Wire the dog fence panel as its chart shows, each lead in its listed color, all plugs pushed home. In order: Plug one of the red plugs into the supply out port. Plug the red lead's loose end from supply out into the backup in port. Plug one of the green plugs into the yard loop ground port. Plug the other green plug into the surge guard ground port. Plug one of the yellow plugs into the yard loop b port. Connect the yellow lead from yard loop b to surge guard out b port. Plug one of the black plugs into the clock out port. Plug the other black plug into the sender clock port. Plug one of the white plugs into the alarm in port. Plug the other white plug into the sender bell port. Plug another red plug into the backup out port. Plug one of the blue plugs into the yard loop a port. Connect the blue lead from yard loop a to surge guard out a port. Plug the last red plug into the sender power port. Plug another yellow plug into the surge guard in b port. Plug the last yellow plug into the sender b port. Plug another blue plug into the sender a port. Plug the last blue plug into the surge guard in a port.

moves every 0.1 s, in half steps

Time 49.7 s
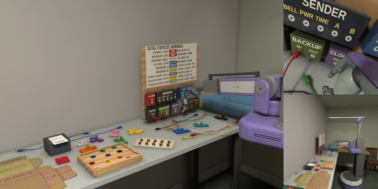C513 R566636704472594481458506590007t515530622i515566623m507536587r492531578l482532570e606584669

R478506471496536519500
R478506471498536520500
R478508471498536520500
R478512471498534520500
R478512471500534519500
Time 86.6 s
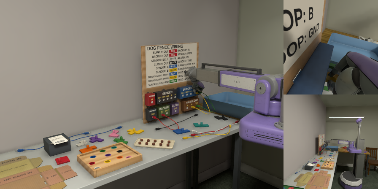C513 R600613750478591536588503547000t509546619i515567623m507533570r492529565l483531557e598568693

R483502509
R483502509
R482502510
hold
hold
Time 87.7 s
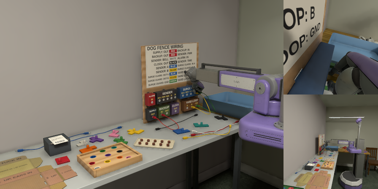C513 R599613750477590536588503548000t509545619i517570623m507533570r492529565l483531557e598568692

R503498495t499499500i498499500r500500499
R505488491t499497500i498501500l501500500
R506478490t499497500i499502500
R509464489495492497500i500502500
R509454489490482494500
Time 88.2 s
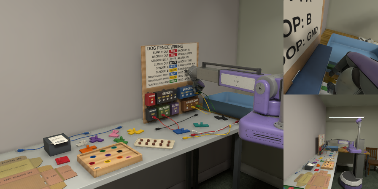C513 R600610748477591534587503549000t508542619i515572623m507533570r492529565l483531557e599564691

R509454489486474489500t502495501i500499500m500500503r500500503l500500504
R508458491482468487500t504490502i500498500m500502511l500501508
R506464490481466484500t505490502i500497500m500501507r499501509l500500507
R506464490483466483500t504493502i500497500m500500508l500501508
R505466487483468483500t503496501i500497500m499501506r499502506l500501506
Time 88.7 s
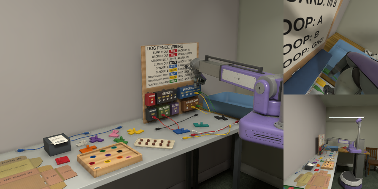C513 R602600745482597515572503570005t513532621i515570623m507534579r492530574l482531565e603553692

R505468484484468484500i500497500r500501503l500502505
R502476478485466482500i500497500m500501503r500501502l500501502
R500486472486466480500t500499500m500501503l500501502
R496502472489466479500m500501503
R494516475489466479500m500502502
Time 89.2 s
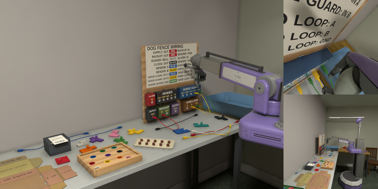C513 R603596739496600499549502587006t515529622i515566623m506535586r492531578l482532570e604548690

R492526479490466478500
R491530483490466478500
R492532486493466477500
R491532488495468478500
R491532488497468477500
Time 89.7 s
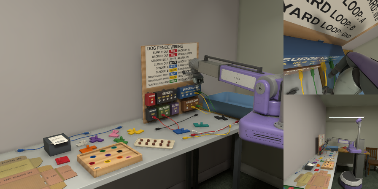C513 R601604735517598494522502597007t515529622i515566623m506536587r492531578l482532570e600554687

R493534489497466477500
R493534489498466476500
R493534489500466477500
R491536488501466475500
R493534489503468476500
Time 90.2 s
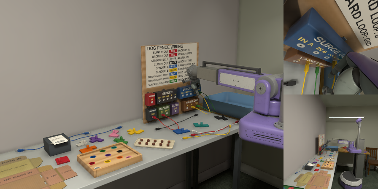C513 R600612733538592501493502600007t515529622i515566623m506537587r492531578l482532570e597564682

R495534490504468477500
R495534490506466478500
R494536487506466478500
R496536488506466478500
R496536488509468477500
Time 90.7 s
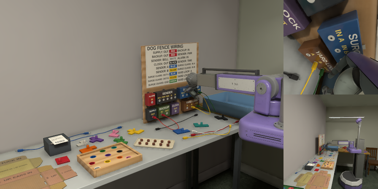C513 R598621731554582519465502594007t515529622i515566623m506537587r492531578l482532570e596575674

R496536491511466478500
R497536489511466481500
R497538489513466482500
R497546489513470482500
R497556489511476486500
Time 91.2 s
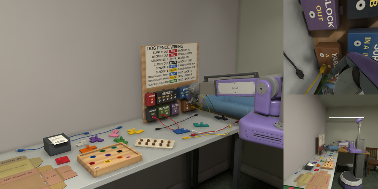C513 R598631729558569543440501580007t515529622i515566623m506537587r492531578l482532570e599588666

R497558489507484492500
R498552492
R500530496
hold
hold
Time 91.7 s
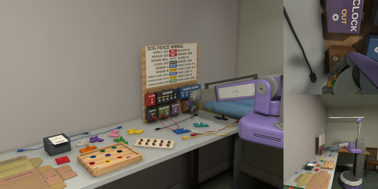C513 R597641728558566549435501576007t515529622i515566623m506537587r492531578l482532570e600598663

hold
hold
hold
R502498501
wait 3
R504516505
R505532510
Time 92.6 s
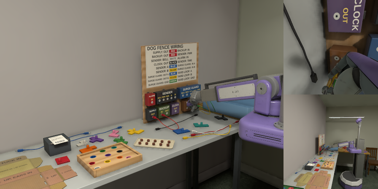C513 R597643729558566549435501576007t515529622i515566623m506537587r492531578l482532570e600599664

R503544511
R503544507
R502536504
R502526501
R501514498
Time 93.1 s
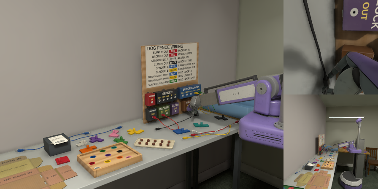C513 R598652731558566549435501576007t515529622i515566623m506537587r492531578l482532570e600607666

hold
hold
Rt500501500i500498500
Rt501504500i501495499
Ri501495499
Rt500504500i500498500
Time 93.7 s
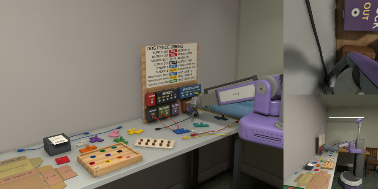C513 R598652730558566549435501576002t515532622i516561622m506537587r492531578l482532570e600608666

Rt500504500i499503500
Rt500504500i500502500
Rt500504500i500498500
Rt500504500i500499500
Rt500504500i500501500
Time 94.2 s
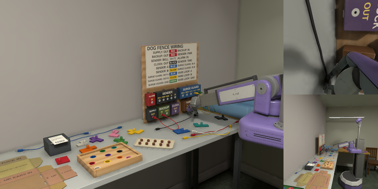C513 R598652730558566549435501576000t515537622i516563622m506537587r492531578l482532570e600608666

Rt501504498i500500499m500499499l501500500
Rt501508496i501493498m500498496r500499496l501499497
Rt502511495i502488497l502499496
Rm500498496r500499496
Rm500498496r500499496l502500496
Rt501511496m500498496r500499496l501499496
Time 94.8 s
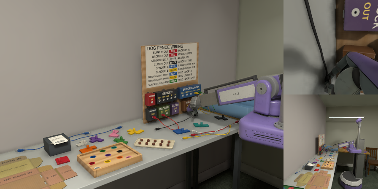C513 R598652730558566549435501576000t515539621i516562622m506534582r492530574l483531565e600608666

Ri501489497m500499496r500499496l501499496
Rm500499496r500499496l501499496
Rt501512495i502488497m500499496r500499496l501500497
R500494500m500499496r500499496l500500498
R500484500m500499496r500499496l500501498
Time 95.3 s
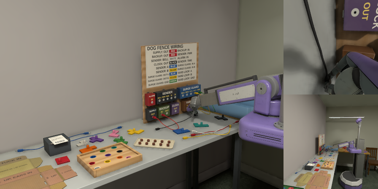C513 R598652731558566549435501576000t515539621i516562622m506533576r492528568l483530559e600608666

R498466499i502487497m501499496r500500496
R496448495m501499496l500501499
R492426490500496500500
R488404488500490500500t502516495i502484496m500500497r500501497
R489388487500482500500
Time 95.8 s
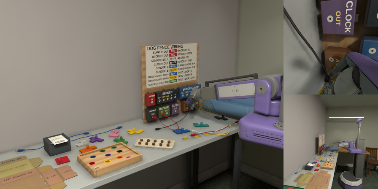C513 R595635729555566551431501573000t514538622i516561622m507532571r492529564l483531557e600595664

R491382488500472500500
R496382488501464498500t503518492i502487496l501500500
R499380490501460498500
R505380491500460500500
R510380495500460500500
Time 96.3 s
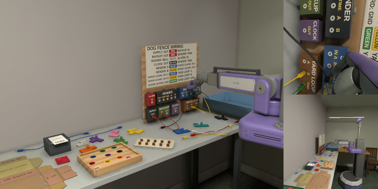C513 R594605727537566565412502548000t514538622i516560622m507532570r493529563l483531556e610570660

R519384500500460500500
R529386506500458500500
R545392515500458500500
R564404525500460500500
R585428533500460500500
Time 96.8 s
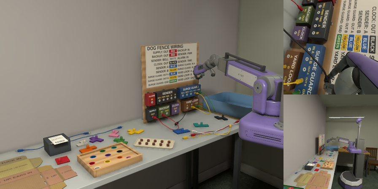C513 R604579730513566574401502515000t514538622i516560622m507532570r493529563l483531556e628548666

R599456536500460500500
R577498523501458498500
R525548494501460498500
R474582470498460499500
R448590459498460499500
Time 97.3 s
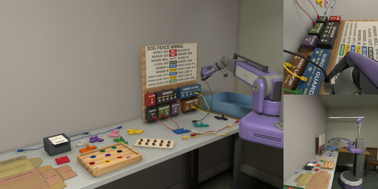C513 R610586730487565574402503480000t514538622i516560622m507532570r493529563l483531556e646550676

R438588460498460499500
R436588464500460500500
R432590466500460500500
R432588469498460499500
R432588469498466499500
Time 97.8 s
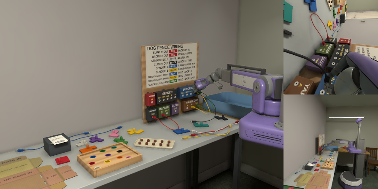C513 R593609721463565566414503449000t514538622i516560622m507532570r493529563l483531556e639569679

R431588471498476499500t504518492
R431588471500486500500
R430586472
R432584473
R437578474
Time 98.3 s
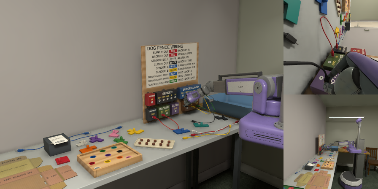C513 R575631715457565563419504441000t515538622i516560622m507532570r493529563l483531556e625588678

R446566477
R457550481
R474532489
R489514496
hold
